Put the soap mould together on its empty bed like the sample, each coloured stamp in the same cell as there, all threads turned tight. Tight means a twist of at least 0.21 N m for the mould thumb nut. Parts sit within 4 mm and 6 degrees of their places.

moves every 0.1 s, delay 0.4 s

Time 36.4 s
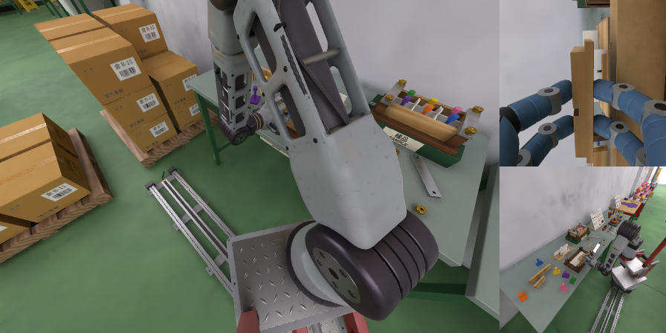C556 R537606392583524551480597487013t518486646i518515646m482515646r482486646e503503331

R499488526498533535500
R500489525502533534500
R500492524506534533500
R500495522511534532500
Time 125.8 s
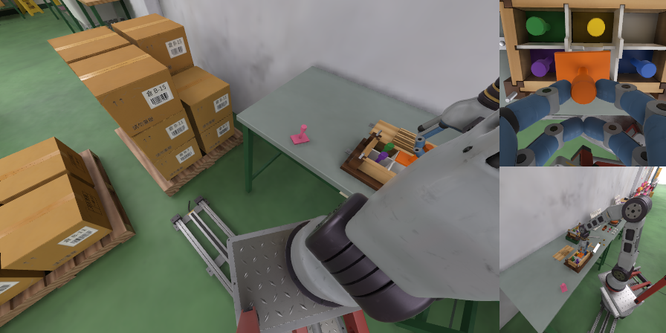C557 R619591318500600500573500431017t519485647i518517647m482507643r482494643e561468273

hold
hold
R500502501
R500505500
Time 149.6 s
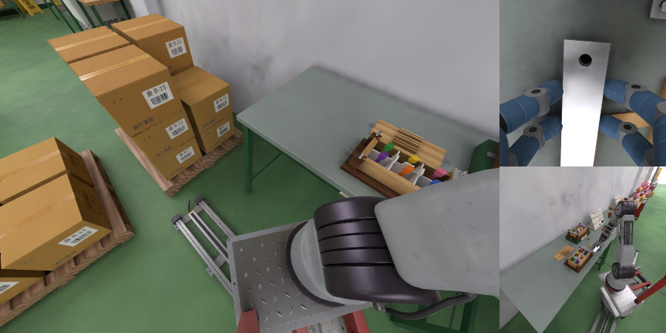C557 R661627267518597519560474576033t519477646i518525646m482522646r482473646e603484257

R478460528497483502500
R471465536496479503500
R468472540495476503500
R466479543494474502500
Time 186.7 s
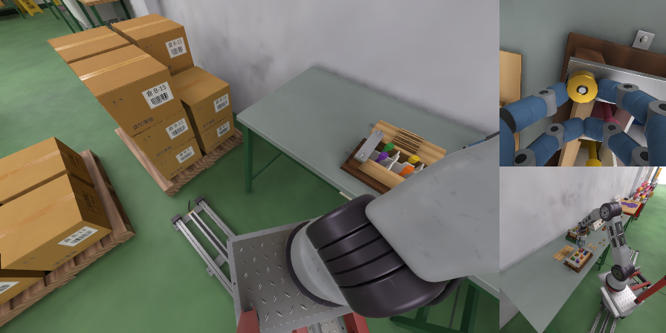C557 R659609319488599506451499413022t516481647i518519647m482506642r482494642e600486285

R500498500t501491499i500510500m500516503r500484503
R501495498500498500500t501487500i500513500m500520504r500480504
R502492496500496500500t501491500i500509500m500517503r500482503
R506489488500490500500t500496501i500504501m500511502r500488502
R511488479500482500500m500506501
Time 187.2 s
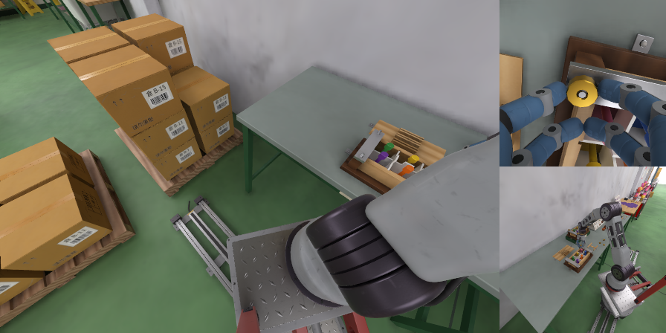C557 R659609319489599506451499413029t518478646i518523646m482511643r482490642e600486285

R518489469500472500500t500501500i500499500
R522492460500464500500m500502500
R525495454500459500500
R526497451500456500500
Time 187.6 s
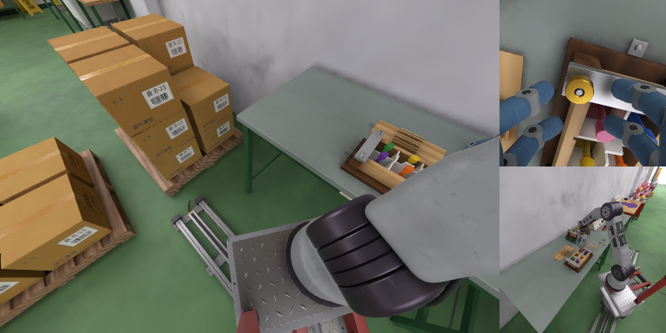C557 R661605315488599505461500408050t518467647i518533647m482529646r482470646e600485282

R527499449499454500500
R527501448499453500500
R527503449500453499500
R527504449500454499500
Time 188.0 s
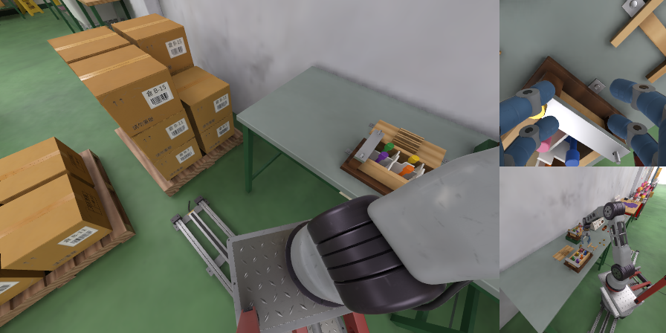C557 R670602300487599500507500400048t518468646i518532646m482531647r482469646e603486277

R526506449500454500500
R526507449499454500500
R527508449499454499500
R526509450500454500500
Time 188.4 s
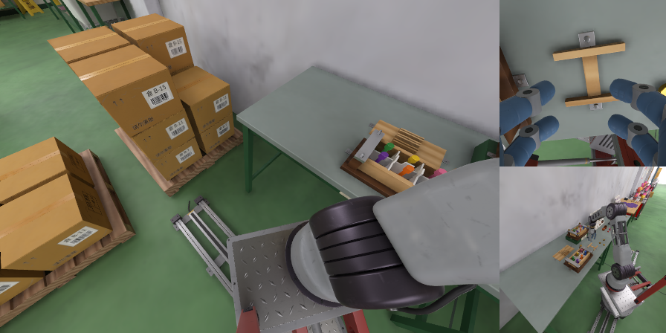C557 R682602277490599492569501428048t518468646i518532646m482532646r482469646e609489269

R526511449500455500500
R526513450500455499500
R525516452500457499500
R523517456499460499500
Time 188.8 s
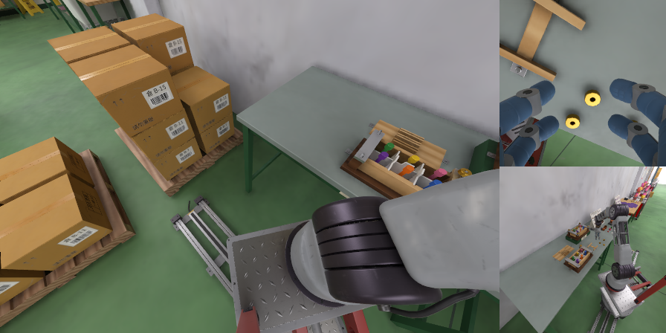C557 R695606252499599488600501497048t518468646i518532646m482532646r482469646e616494258

R519519463499467500500
R515520472500474500500
R509518483500483499500
R504514491500492499500
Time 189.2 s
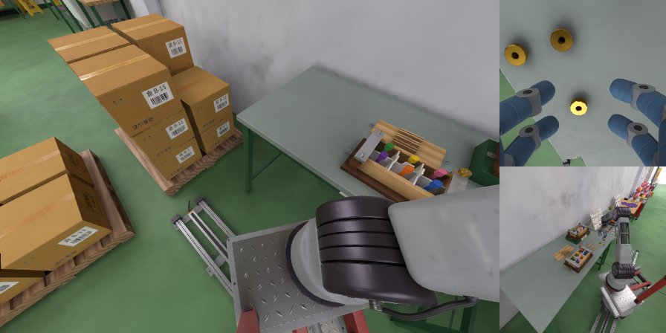C557 R706612231506599491581500558048t518468646i518532646m482532646r482469646e623502246

R501508497
R500503499499499500500
R500500500
R500500501500500500500
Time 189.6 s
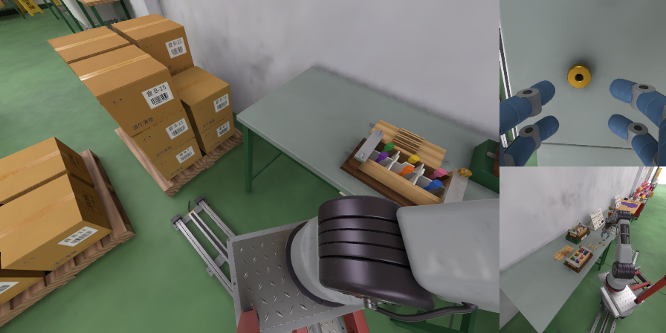C557 R712619221509599494559500581048t518468646i518532646m482532646r482469646e626508241

hold
R500500500t500501500i500499500m500499500r500501500
R500506500t500504500i500496500m500496500r500504500
R500513500500501500500t500508500i500492500m500492500r500508500
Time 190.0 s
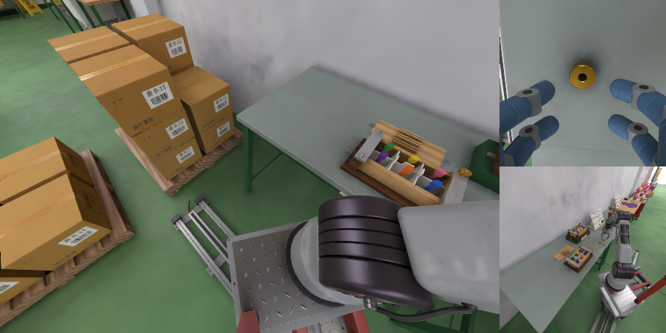C557 R712621220509599493556500583048t518468646i518532646m482532646r482469646e627509241

R500517500t500510500i500490500m500489500r500510500
R501517500500501500500t500511500i500488500m500488500r500512500
R500511500t500505500i500495500m500495500r500505500
R500504500t500505499i500492498m500492498r500508498
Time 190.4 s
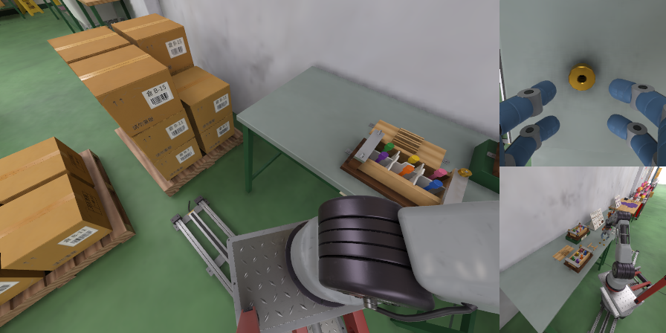C557 R712624220509599493557500582041t518472646i518529646m482529647r482472646e628511241

Rt500511496i500484494m500484494r500516494
Rt500517493i500476490m500477490r500523490
hold
Rt500518493i500475490m500488495r500512495
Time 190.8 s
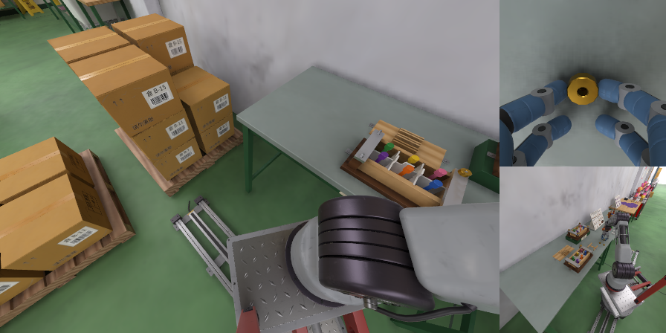C557 R712629220509599493558500582024t518480647i518521647m482519647r482481646e630513240

hold
R499495501
R498488502500498500500t500517493
R493479507500493500500
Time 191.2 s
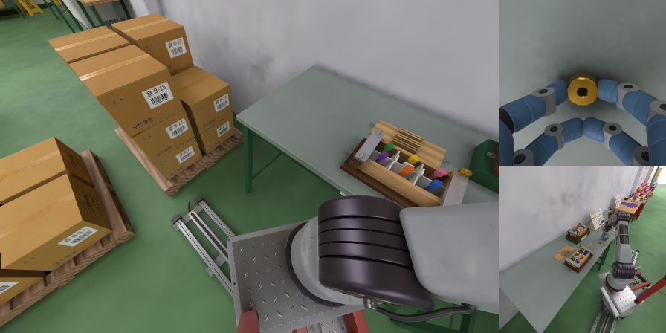C557 R712629220509599493558500582020t518482646i518519646m482506641r482494641e630513240

R485471515500488500500
R475469525500481501500
R468470533500474501500
R463474538500469501500
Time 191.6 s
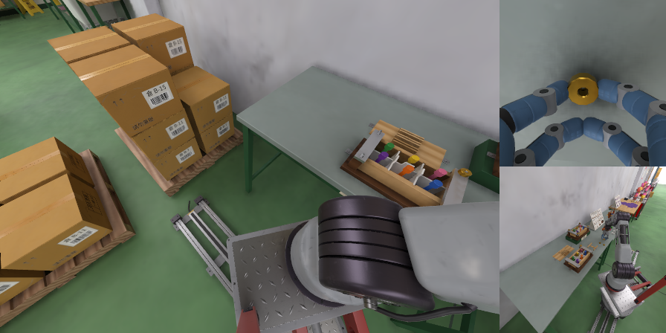C557 R711626221509599494555500583020t518483646i518519646m482506642r482495642e629512241

R461478539500468501500
R460482541500467501500
R459484542500466501500
R458486542500466501500
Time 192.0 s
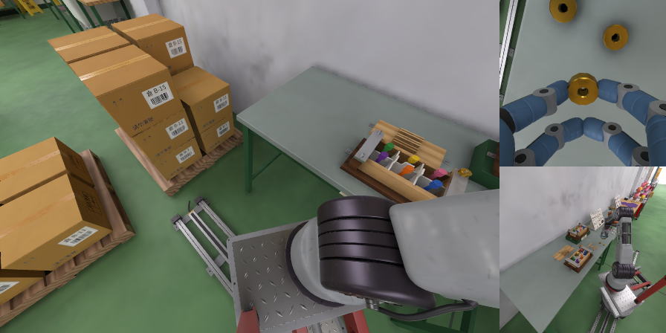C557 R700612232511599497526500597020t518483646i518519646m482506642r482495642e618498246

R458488542500466501500
R458490542500465501500
R459491542500465501500
R459493543500465501500
